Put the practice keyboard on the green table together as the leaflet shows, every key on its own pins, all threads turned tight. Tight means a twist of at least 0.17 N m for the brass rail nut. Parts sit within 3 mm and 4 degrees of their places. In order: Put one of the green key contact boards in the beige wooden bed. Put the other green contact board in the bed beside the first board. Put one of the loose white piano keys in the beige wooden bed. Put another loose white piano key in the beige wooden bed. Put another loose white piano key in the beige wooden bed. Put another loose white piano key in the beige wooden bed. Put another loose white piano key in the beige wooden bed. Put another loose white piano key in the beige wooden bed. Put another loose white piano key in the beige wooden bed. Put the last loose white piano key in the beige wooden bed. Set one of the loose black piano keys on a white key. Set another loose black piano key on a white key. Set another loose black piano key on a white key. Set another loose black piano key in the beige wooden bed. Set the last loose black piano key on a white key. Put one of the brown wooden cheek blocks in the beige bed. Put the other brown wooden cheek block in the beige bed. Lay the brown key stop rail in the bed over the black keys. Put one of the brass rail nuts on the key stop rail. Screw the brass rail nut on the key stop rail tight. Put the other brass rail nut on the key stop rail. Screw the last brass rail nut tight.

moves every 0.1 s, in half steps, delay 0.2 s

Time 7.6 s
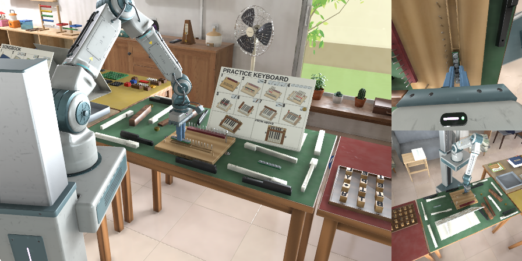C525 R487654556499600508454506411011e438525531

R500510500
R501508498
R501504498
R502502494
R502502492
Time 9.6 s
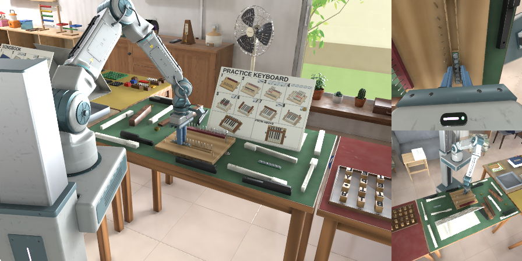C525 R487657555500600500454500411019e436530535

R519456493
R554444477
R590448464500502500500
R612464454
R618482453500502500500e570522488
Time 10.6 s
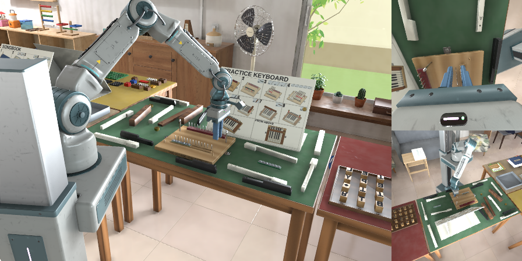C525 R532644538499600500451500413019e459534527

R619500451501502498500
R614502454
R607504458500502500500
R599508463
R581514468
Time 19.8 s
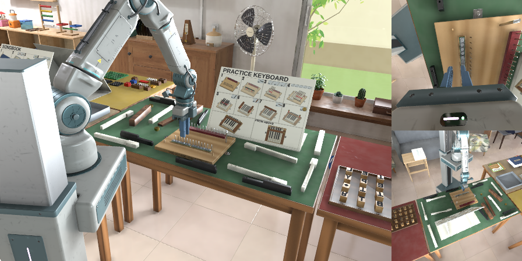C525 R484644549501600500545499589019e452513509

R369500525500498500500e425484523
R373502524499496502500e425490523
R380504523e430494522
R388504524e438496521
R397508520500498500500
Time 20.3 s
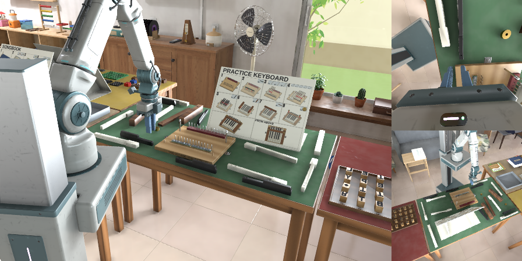C525 R450644555500600500543500590019e432509515

R421516516
R452526510
R480524505
R494512500
hold
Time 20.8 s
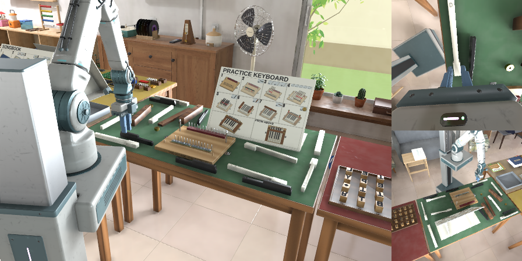C525 R430648559500600500542500591019e423511521

hold
hold
hold
hold
R488508507500500500508
R471518515
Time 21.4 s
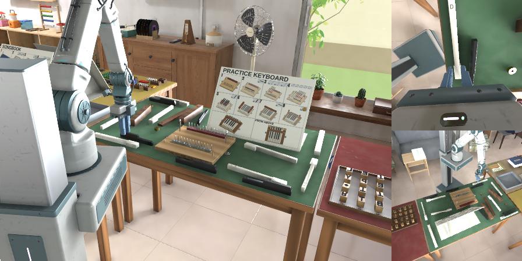C525 R429649559500600500542500591019e423511521

R456530523
R452538524
R466540518
R483536510
R495522503
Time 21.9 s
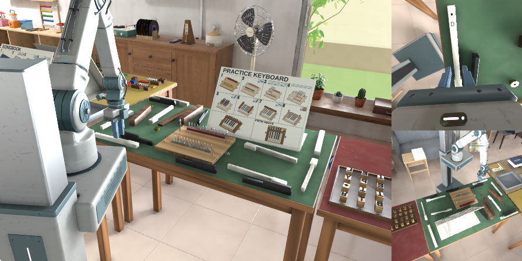C525 R420657564500600500542500591027e417518528

hold
hold
hold
hold
R500500500500500500473
hold
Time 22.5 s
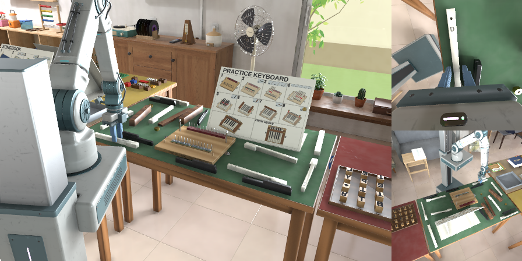C525 R419660564500600500542500591026e417520530

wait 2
R501496498
R501478498
R502452501500502500500
R508416500500506500500
R523396500500514500500
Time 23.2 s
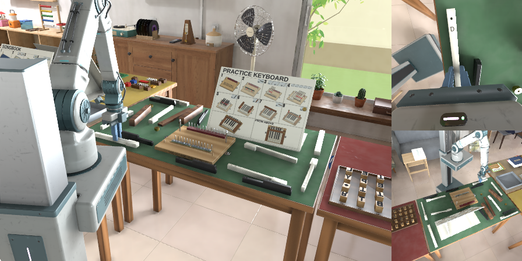C525 R419657564500600500542500591014e417516527

R554410500500536500500
R586442503500558500500
R615474504500578500500
R630492502500586500500
R634500501500590500500e534520520
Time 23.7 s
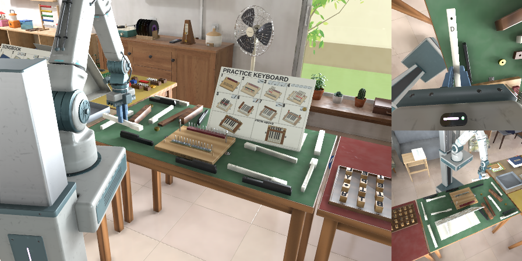C525 R433637564500600500568500573014e421507515

R634502503500590500500
R634500503501590498500
R634502501499590498500
R626510501500584500500
R609520502500574500500
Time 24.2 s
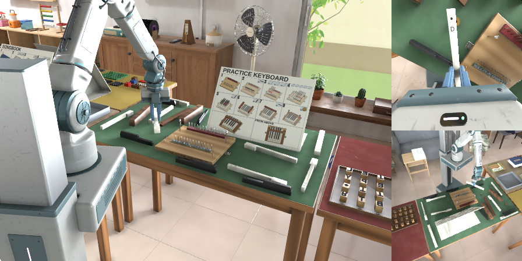C525 R468637565500600500600500500014e431513521

R572534501501548498500
R533542501501522498500
R508534500
R502518501
R500506500
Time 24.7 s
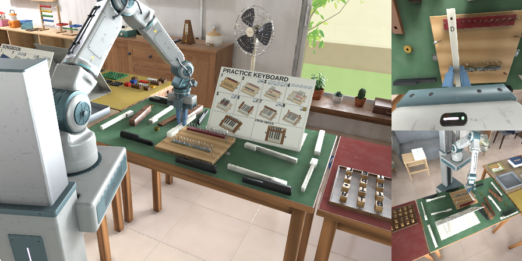C525 R487644566500600500590500456014e440523528

hold
hold
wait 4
R502500499500502500500
R505502495
R505504495500504500500
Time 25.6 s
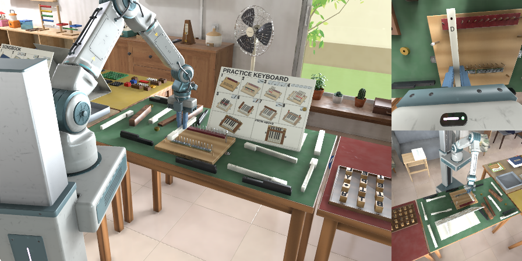C525 R487645566500600500590500456014e440523528

R503508497
R501510498
R500512500
R500512500
R500512500
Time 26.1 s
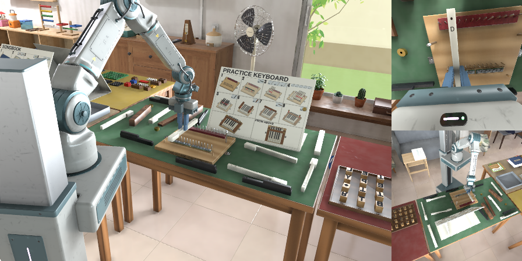C525 R488647565500600500589500454014e441524529

R500510500
R500510500
R500512500
R500512500
R500512500
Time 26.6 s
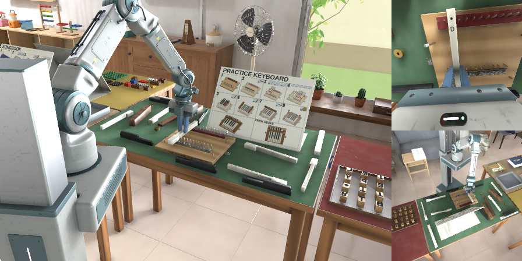C525 R488650565500600500589500454014e442526530

R500510500
R500508500
hold
hold
hold
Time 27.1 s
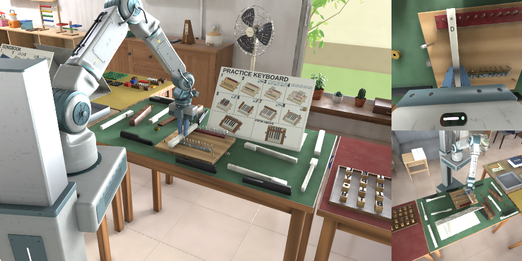C525 R488653565500600500589500454014e443527530

R500500500500500500510
R500500500500500500506
hold
hold
R498488499500498500500
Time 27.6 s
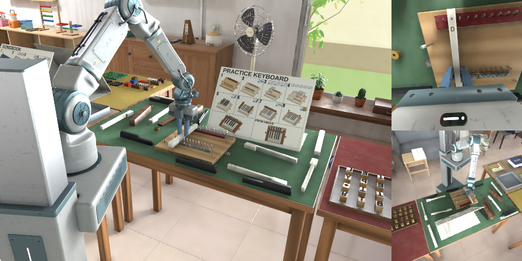C525 R488653565500600500589500454020e443527530

R495470503500494500500
R475458522500470500500
R445462549500432500500
R421474572500404500500
R410486579500392500500e470498511
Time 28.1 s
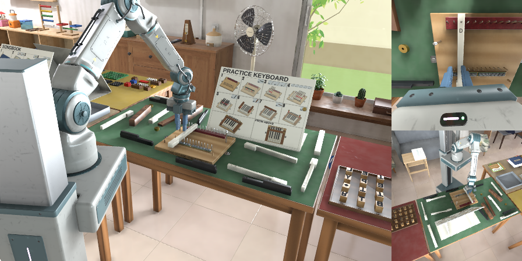C525 R481646572500600500599500485020e439523528

R408494579499390502500e473508516
R410498581500390500500
R410500581500390500500
R410500581500390500500
R410500581499390502500
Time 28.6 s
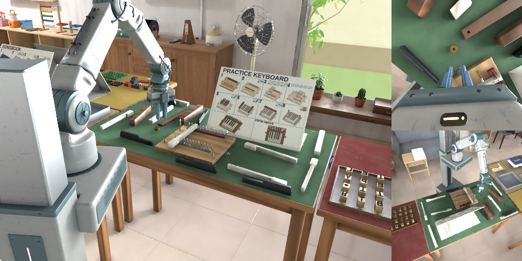C525 R457644593500600500566500575020e433525532

R410500581499390502500
R410500579502388501500
R410500579502388501500
R411502577500392500500
R415504577500398500500
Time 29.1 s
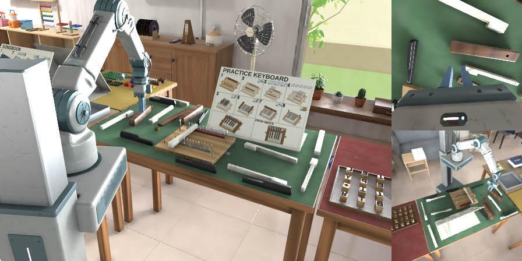C525 R435644611500600500482500598020e430534539

R421506572501404502500
R427506565501410502500
R443514551500428500500
R462526533500454500500
R481526516502478501500
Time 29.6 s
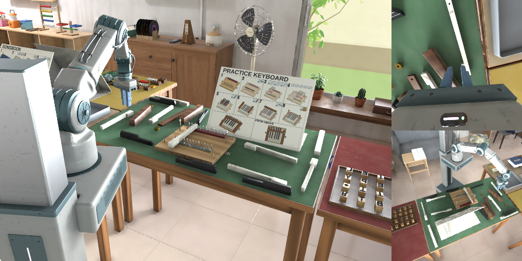C525 R415646628500600499415501553020e425551549

R495514505502492501500
R498502501
hold
hold
hold
hold
